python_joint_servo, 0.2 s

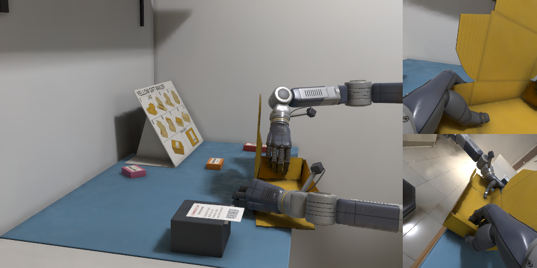R joints 26 84 -89 49 119 -76 -75, 587 -116 862, 0 -2 -100, -4 100 -2, 18, tips 11 34 123, 21 67 125, 4 68 125, -13 67 121, -28 65 109. L joints 40 40 -58 65 107 -28 -26, 665 109 845, 31 -81 -50, -90 -8 -42, 37, tips 29 2 124, 22 -52 126, 5 -48 113, -12 -85 122, -27 -87 109. Torso joints 493. Base. Camera 608 1222 1253, 18 -96 -21, -98 -18 1
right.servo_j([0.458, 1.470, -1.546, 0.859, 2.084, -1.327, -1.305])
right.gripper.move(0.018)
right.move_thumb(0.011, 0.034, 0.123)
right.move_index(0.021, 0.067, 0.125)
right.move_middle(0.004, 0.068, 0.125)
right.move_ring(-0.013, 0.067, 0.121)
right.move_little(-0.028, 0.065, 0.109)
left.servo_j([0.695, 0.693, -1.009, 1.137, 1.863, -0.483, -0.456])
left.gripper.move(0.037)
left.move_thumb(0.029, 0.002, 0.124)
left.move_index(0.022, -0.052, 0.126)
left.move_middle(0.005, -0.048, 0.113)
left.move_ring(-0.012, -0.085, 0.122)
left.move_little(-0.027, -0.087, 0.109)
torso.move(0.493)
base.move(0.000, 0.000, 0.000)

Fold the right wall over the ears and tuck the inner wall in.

right.servo_j([0.401, 1.480, -1.568, 0.803, 2.105, -1.326, -1.323])
right.gripper.move(0.021)
right.move_thumb(0.011, 0.034, 0.122)
right.move_index(0.021, 0.071, 0.125)
right.move_middle(0.004, 0.072, 0.125)
right.move_ring(-0.013, 0.071, 0.121)
right.move_little(-0.028, 0.070, 0.109)
left.servo_j([0.670, 0.666, -0.970, 1.106, 1.892, -0.492, -0.573])
left.gripper.move(0.022)
left.move_thumb(-0.007, -0.001, 0.121)
left.move_index(0.021, -0.048, 0.125)
left.move_middle(0.005, -0.042, 0.107)
left.move_ring(-0.013, -0.085, 0.122)
torso.move(0.492)
